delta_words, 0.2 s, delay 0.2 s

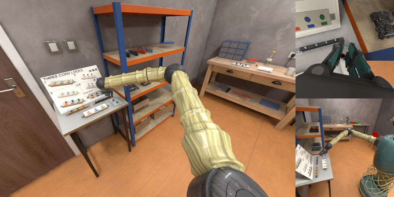R -330 529 832, -10 77 63, 99 -1 16, 15. Camera 606, 0 57 82, 100 0 0

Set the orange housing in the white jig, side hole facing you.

R left 42 up 9 near 51 ccw 18 close 5
